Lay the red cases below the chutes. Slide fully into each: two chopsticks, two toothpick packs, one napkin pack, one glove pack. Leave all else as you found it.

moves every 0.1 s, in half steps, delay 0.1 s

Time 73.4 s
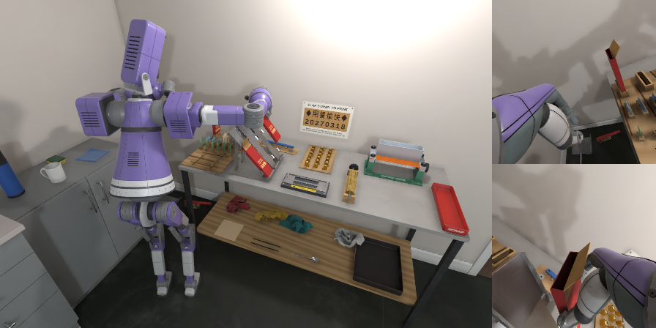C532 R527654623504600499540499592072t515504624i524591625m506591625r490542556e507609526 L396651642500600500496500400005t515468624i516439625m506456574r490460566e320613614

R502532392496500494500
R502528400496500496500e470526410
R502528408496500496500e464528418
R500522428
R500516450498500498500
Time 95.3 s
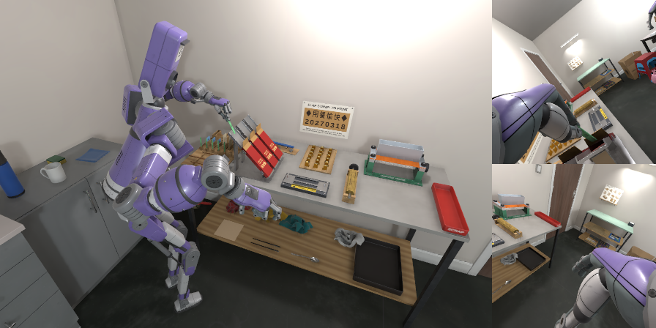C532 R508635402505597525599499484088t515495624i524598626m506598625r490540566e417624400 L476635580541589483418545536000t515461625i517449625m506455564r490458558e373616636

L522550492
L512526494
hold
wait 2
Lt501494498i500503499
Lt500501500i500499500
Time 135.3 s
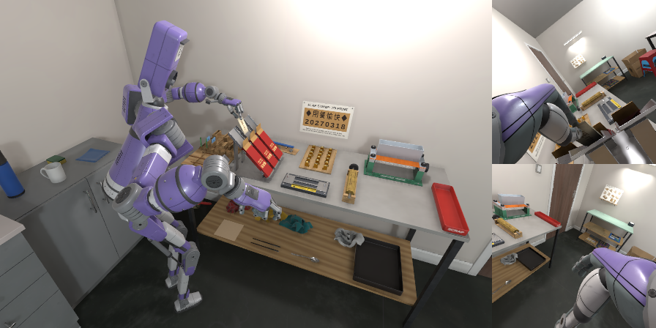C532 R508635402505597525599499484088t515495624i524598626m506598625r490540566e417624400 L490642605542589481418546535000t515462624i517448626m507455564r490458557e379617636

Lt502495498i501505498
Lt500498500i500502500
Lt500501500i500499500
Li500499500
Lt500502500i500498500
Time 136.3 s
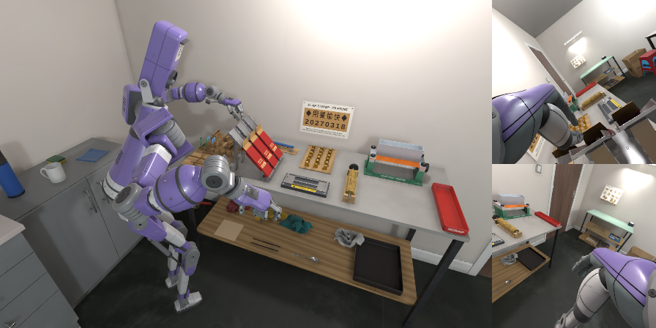C532 R508635402505597525599499484088t515495624i524598626m506598625r490540566e417624400 L490642605542589482418545535005t515468624i516440625m507456568r490459560e379617636

L496500502m500501504r500501504
L480504512504500506500m499501504
L462512528506500510500
L442524546506500516500r500500501
L430536560508500520500
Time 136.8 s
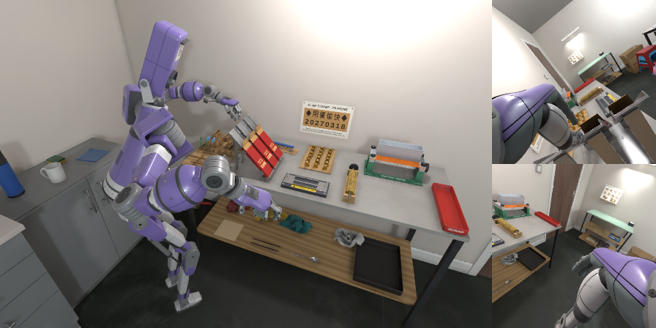C532 R508635402505597525599499484088t515495624i524598626m506598625r490540566e417624400 L484644609537592484416540536006t515468624i515439626m506457574r490460565e375616636

L428550572510500520500
L430562576508500520500
L434568578508500520500
L438570578508500518500
L438574578508500518500e478500496
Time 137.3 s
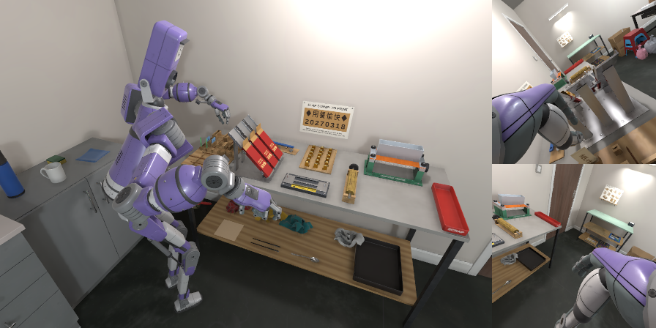C532 R508635402505597525599499484088t515495624i524598626m506598625r490540566e417624400 L466658627521597491411523538006t515468624i515439626m506457574r490460566e362615635

L438572578508500518500e486498498
L440570576510500518500
L440574576510500518500
L450576562508500516500
L460578550506500514500
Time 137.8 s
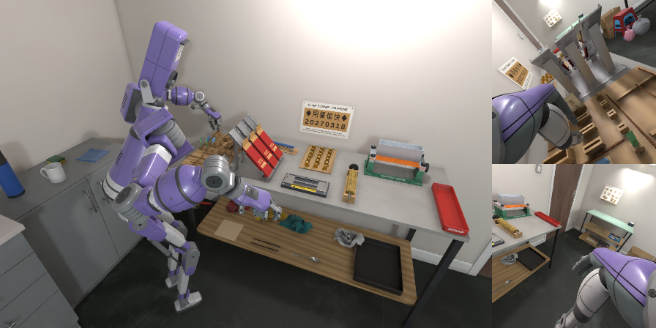C532 R508635402505597525599499484088t515495624i524598626m506598625r490540566e417624400 L447680650503600499408503540006t515468624i515439626m506457574r490460566e359617634

L476568532
L490550512
L498526502
hold
hold
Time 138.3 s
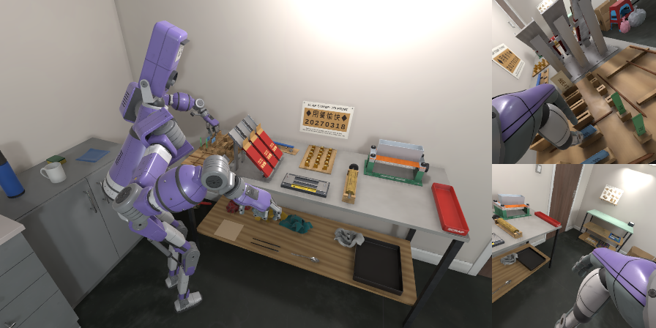C532 R508635402505597525599499484088t515495624i524598626m506598625r490540566e417624400 L442694656499600501408499540006t515468624i515439626m506457574r490460566e361621634

hold
L500514500
L500530500500500502500t500497500i500503500
L502536500t500495500i500506500
L502530500
L502518500t500496500i501506500
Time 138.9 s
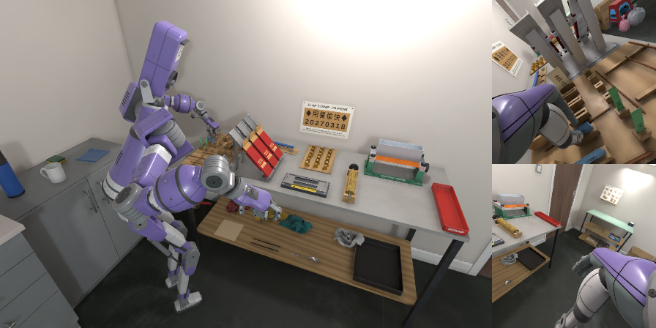C532 R508635402505597525599499484088t515495624i524598626m506598625r490540566e417624400 L442699656498600501408498540002t515466624i516441626m506457574r490460566e363624634

Lt500496500i501506500
Lt500496500
Lt500499500
L498498500t501494498i501507498m500500499r500500499
L498490500t501492497i501507497m501500497r500500497
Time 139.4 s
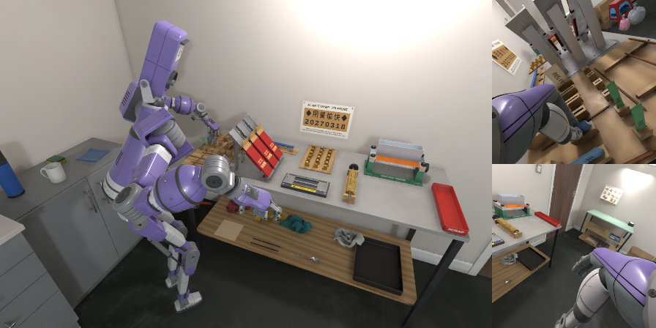C532 R508635402505597525599499484088t515495624i524598626m506598625r490540566e417624400 L442701656498600501408498540000t515463625i517447626m506457574r490460566e364625633

L500464500t501489497i501508498
L502436498t501490497m500500497r500500497
L506420492498500498500t501491497i502509497m500500497r500500497e482464504
L512418482498500494500m500500497r500500497
L526420460494500488500
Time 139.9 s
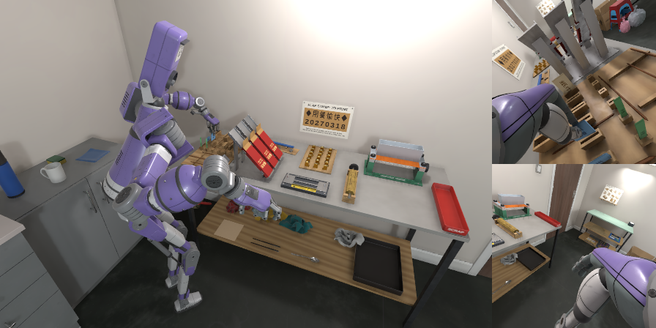C532 R508635402505597525599499484088t515495624i524598626m506598625r490540566e417624400 L443689655499600501408498540000t515461624i517447626m506457570r490460562e361619634

L538424440492500484500t501492498i501510497m500500497r500499498
L544426430492500482500
L548424426490500480500
L548428428490500478500i501509497m500499498r500499498
L550428426490500478500
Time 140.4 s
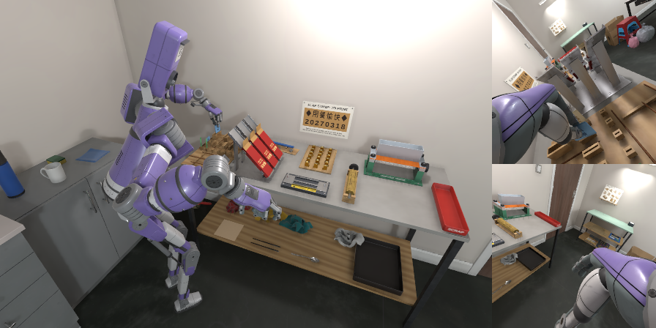C532 R508635402505597525599499484088t515495624i524598626m506598625r490540566e417624400 L454667639513599495409514539000t515462625i517448626m506457566r490459559e356615634

L552430430490500482500
L558428430492500486500e530490508
L564432434496500492500
L570432434498500494500
L574436436498500500500
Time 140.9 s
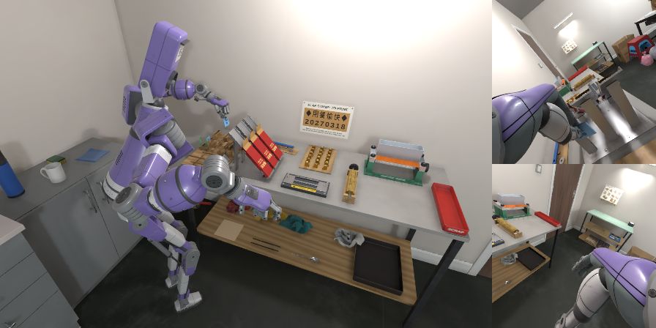C532 R508635402505597525599499484088t515495624i524598626m506598625r490540566e417624400 L468649622527596489412530537000t514462625i517448626m506456564r490458557e363613635

L576444444500500502500t503491497i501508497
L572474452502500502500
L560508462502500502500
L546540472
L532558484e528518494
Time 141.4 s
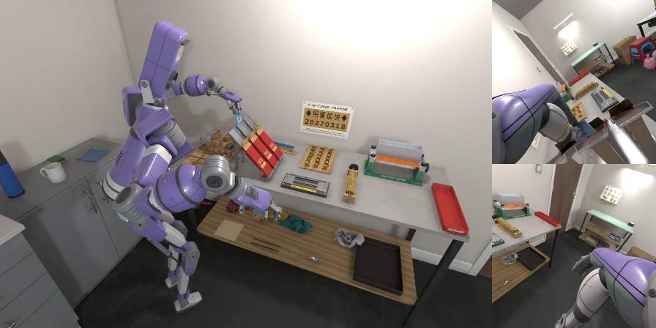C532 R508635402505597525599499484088t515495624i524598626m506598625r490540566e417624400 L488637606527596489412529538000t515462624i516447626m506456564r490458557e384612636

L524556490e518516494
L518542494
L510526496
hold
hold
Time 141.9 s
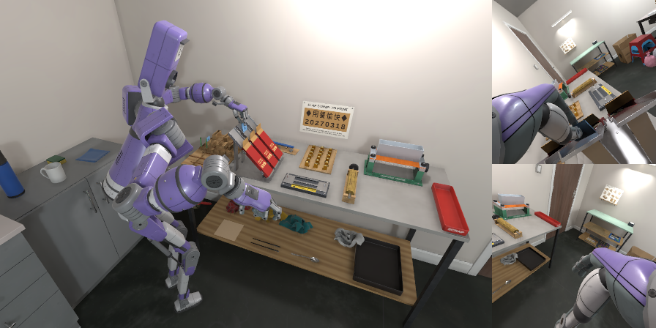C532 R508635402505597525599499484088t515495624i524598626m506598625r490540566e417624400 L495650602526596489412529538000t515462624i516447626m506456564r490458557e390616635

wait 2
Lt501494498i501506498
Lt500498499i500502499
Lt500501500i500499500
Lt500501500i500499500
Lt501502500i500498500
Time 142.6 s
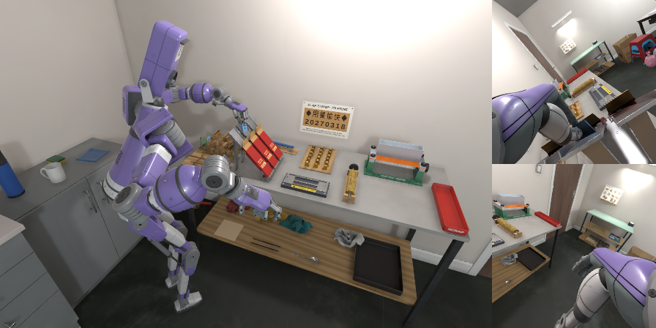C532 R508635402505597525599499484088t515495624i524598626m506598625r490540566e417624400 L495650603527596489412529538000t515462624i516446626m506456564r490458557e390616635

Lt501502500i500498500
Lt500505500i499493500m500500502r500500501
Lr500501505
Lt500502500m500501507r500502506
Lr500501506
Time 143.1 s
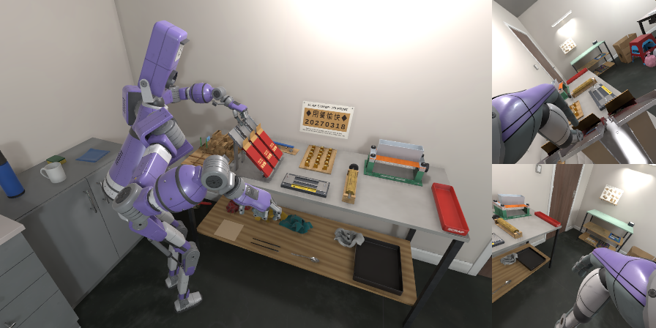C532 R508635402505597525599499484088t515495624i524598626m506598625r490540566e417624400 L495650603527596489412529538004t515467624i516440626m507456566r490458559e390616635

L498498500m500499504
L488480504m500500502r500500503
L474464512500500502500m500500502
L446470530502500506500
L420490544504500510500m500500502
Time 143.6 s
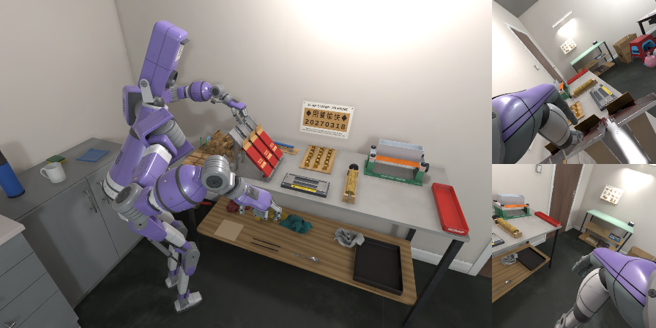C532 R508635402505597525599499484088t515495624i524598626m506598625r490540566e417624400 L492646604526596489412528538005t515467624i515438626m507456572r490460566e387615635

L406516550506500512500
L406538552506502514500
L408552550504502514500
L410558548504500514500
L410562548506500514500
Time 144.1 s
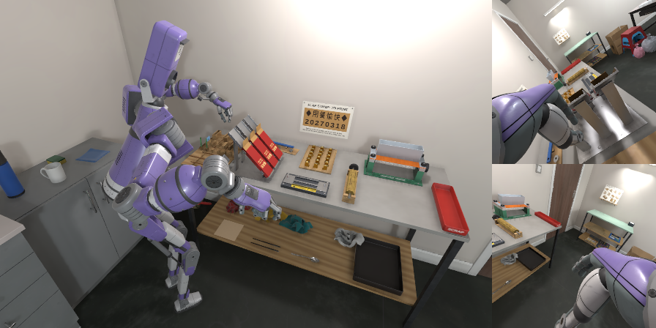C532 R508635402505597525599499484088t515495624i524598626m506598625r490540566e416624400 L468652617516599494410517539005t515467624i515438626m507457574r490460566e366613636

L410564548506500514500
L410566550506500514500
L414564548506500514500
L424568542504500512500
L440572532504500510500
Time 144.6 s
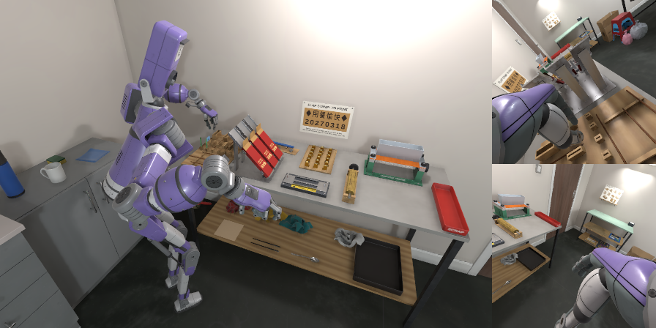C532 R508635402505597525599499484088t515495624i524598626m506598625r490540566e417624400 L445668629505600498408505540005t515467624i515438626m507457574r490460566e348611631

L466564518
L486548508
L498526502500500502500
hold
hold
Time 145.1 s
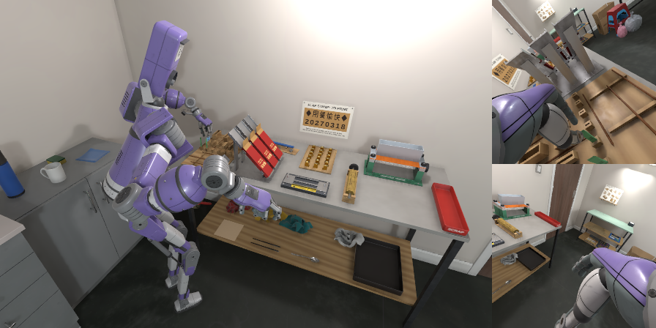C532 R508635402505597525599499484088t515495624i524598626m506598625r490540566e417624400 L434684635499600500408499540005t515467624i515438626m507457574r490460566e346611630

hold
L500514500
L500530500t500497500i501505500
L500534500t500495500i501507500
L500528500t500495500i501507500
